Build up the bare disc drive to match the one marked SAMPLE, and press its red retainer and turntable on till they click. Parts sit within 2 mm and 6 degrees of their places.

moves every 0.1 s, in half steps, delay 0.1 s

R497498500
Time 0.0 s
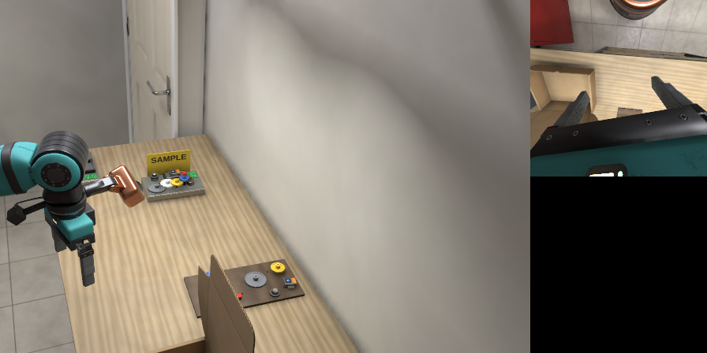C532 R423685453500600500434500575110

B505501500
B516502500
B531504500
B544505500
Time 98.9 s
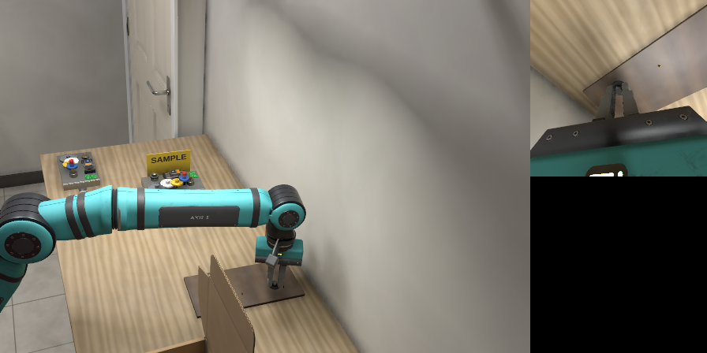C532 R525737507500600500400500502014

R415428573
R399452588
R393472592
R391484594
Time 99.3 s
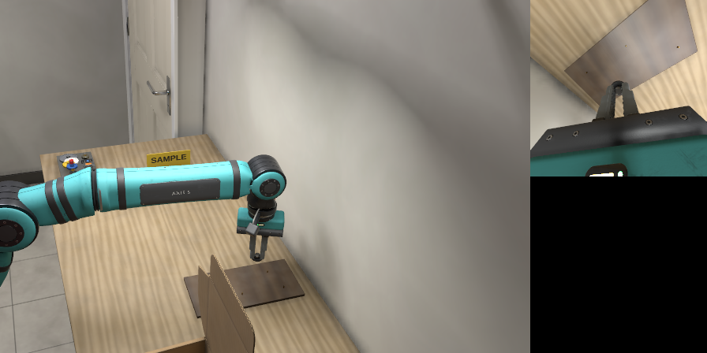C532 R511725519500600499400500502014

R391492596502500500500
R390494596
R390496596
R390496596
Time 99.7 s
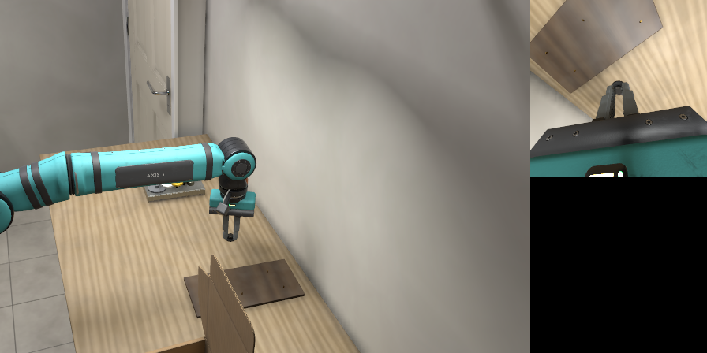C532 R493724535500600499400500502014

R389498596
R389498596
R389496596
R389496596
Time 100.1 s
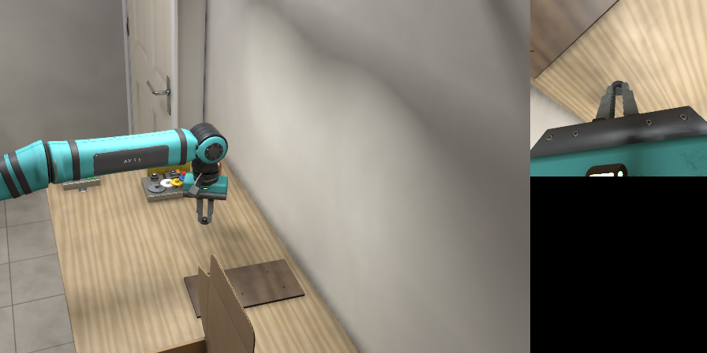C532 R475725552500600499400500502014

R389496596
R389498596
R389498596
R390498596
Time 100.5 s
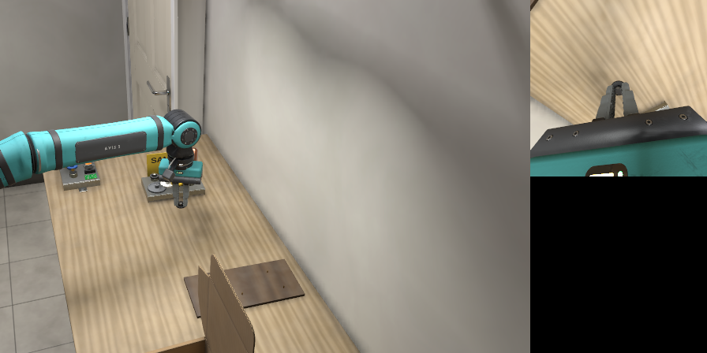C532 R457724568500600499400500502014

R392498596
R392496596
R392496594
R389496594
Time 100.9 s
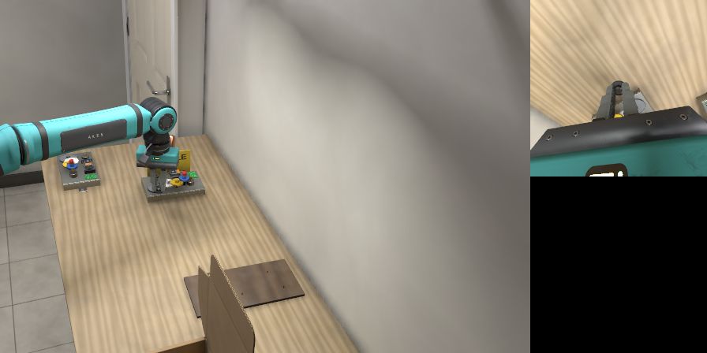C532 R439725584500600499400500502014

R389498594
R391498596
R391498596
R391498596
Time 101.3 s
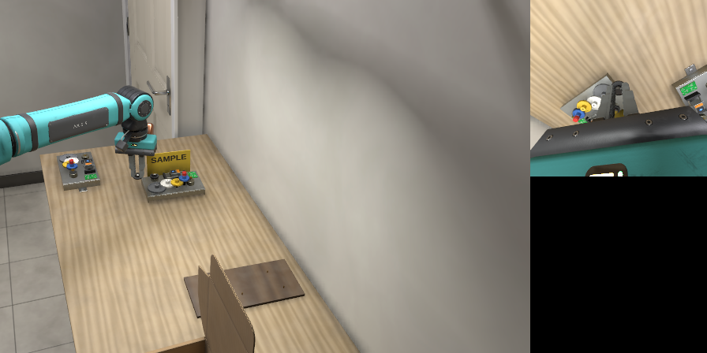C532 R421724600500600499400501502014

R391498594
R391496594
R391496594
R391498594
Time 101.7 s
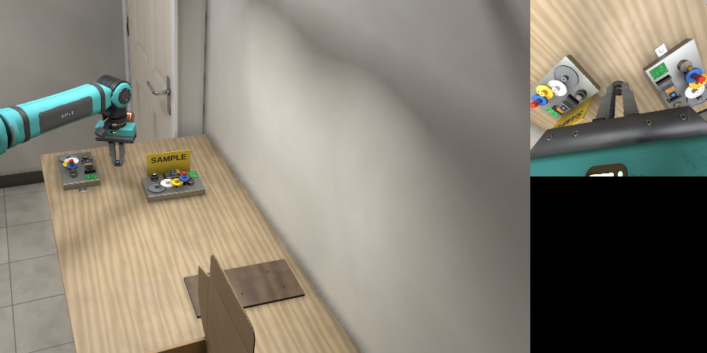C532 R402724616501600499400501502014

R391500594
R393502594
R393506594
R399516590
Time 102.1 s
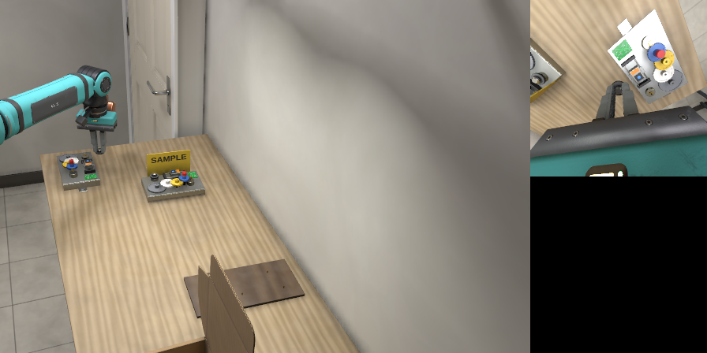C532 R384725632500600499400500502014

R409524577
R437532555
R462534531
R486528510
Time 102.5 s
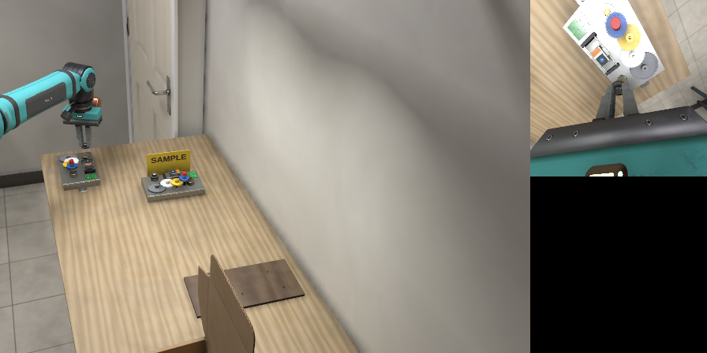C532 R370729645500600500400500502014

R494520502
hold
hold
hold
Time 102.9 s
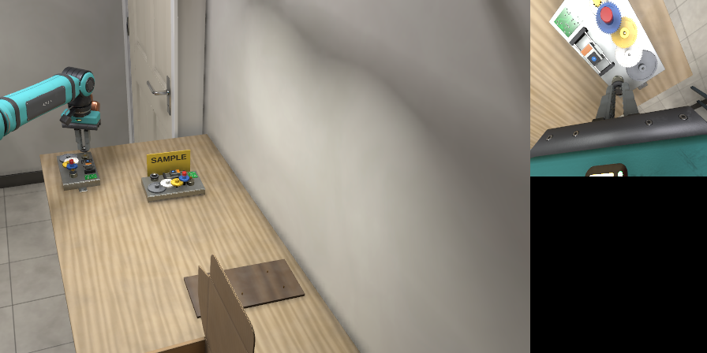C532 R369733646500600500400500502014

hold
hold
hold
R502498496
R504498494
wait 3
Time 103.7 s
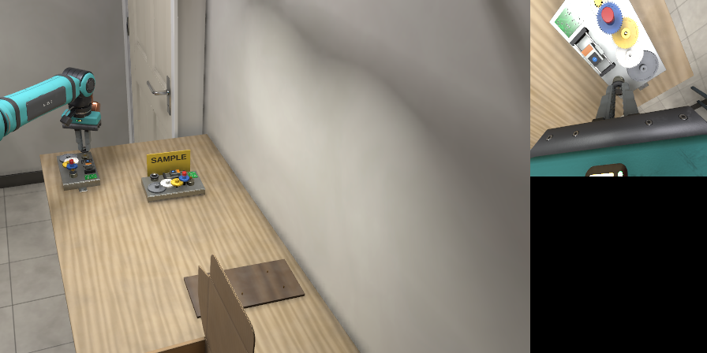C532 R370733646500600500400500502014

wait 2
R498502496
R498504496
R498508498
R500508498
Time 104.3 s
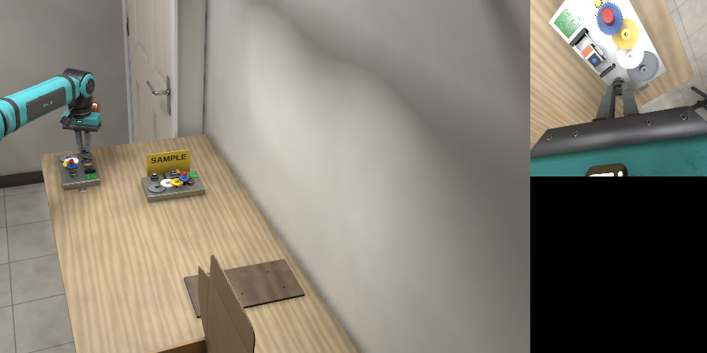C532 R369734646500600500400500502014

R500508498
R500506498
R500506498
R500506498
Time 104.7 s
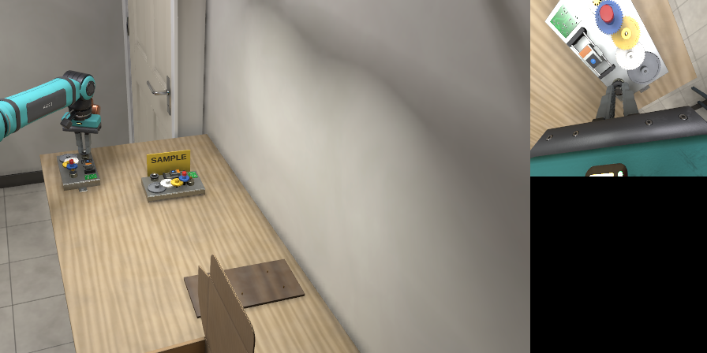C532 R370736646500600500400500502014

hold
hold
R500498496
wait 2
R500502498
R500506498
R500510498
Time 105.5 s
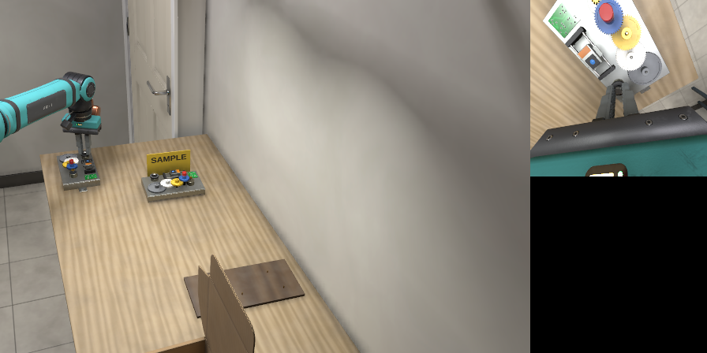C532 R370737646500600500400500502014

R500512498
R500514498
hold
R500508496
R500504496
R500500496
R500494496
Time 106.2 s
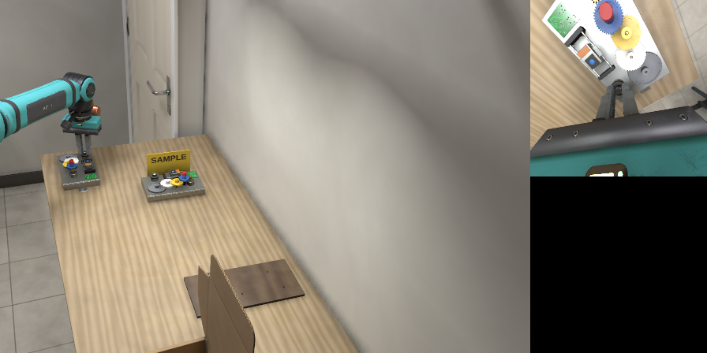C532 R370737646500600500400500502014

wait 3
R500494496500500500510
R500496496500500500508
hold
hold
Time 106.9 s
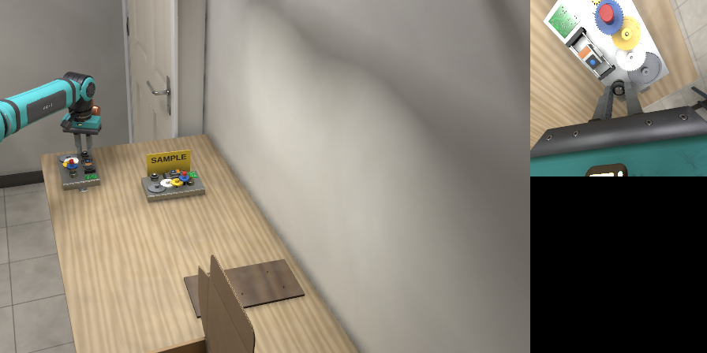C532 R370737645500600500400500502022

hold
hold
R500480498
R500460498500500500538
R500430496
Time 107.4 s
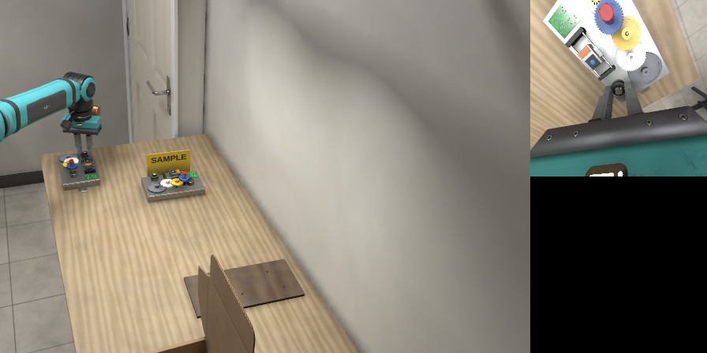C532 R370737646500600500400500502022

R498408492
R498398484
R496402476
R498424474
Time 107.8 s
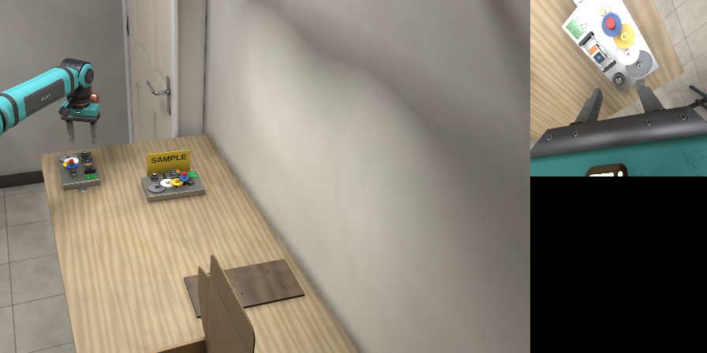C532 R369724645500600500400500502060

R498446476
R498468480
R498480486
R498488490
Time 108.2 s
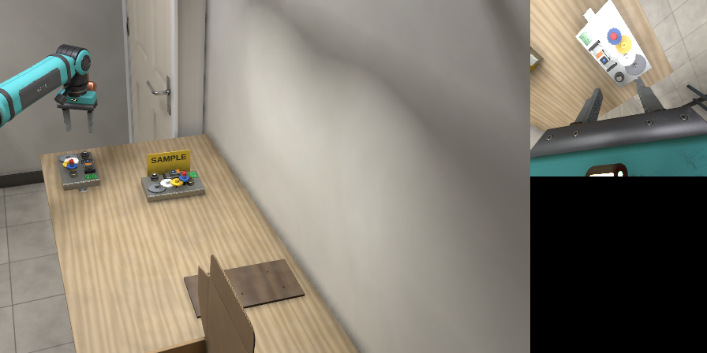C532 R369713641500600500400500502060

hold
R500496496
hold
hold
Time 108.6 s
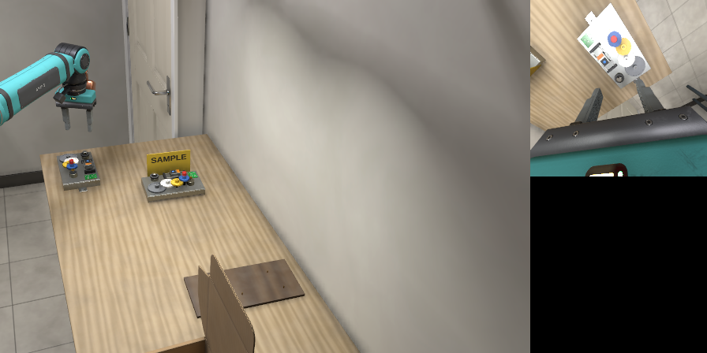C532 R369712640500600500400500502060

hold
hold
hold
hold
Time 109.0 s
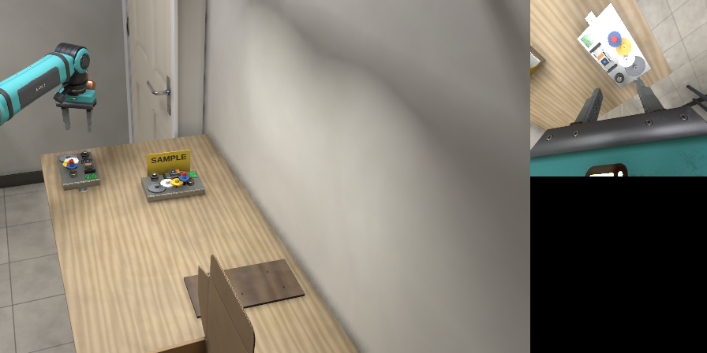C532 R369712640500600500400500502060

hold
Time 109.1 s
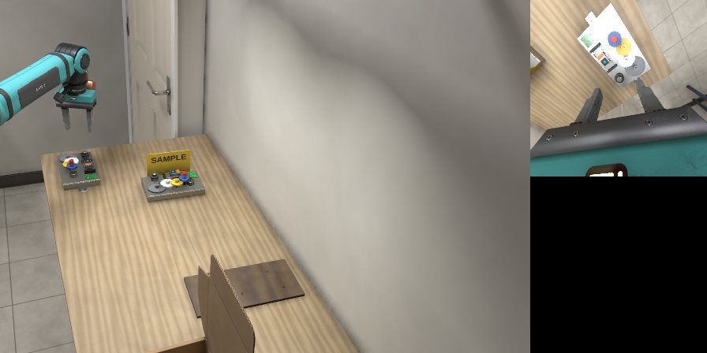C532 R369712640500600500400500502060

hold
hold
hold
hold
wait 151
done
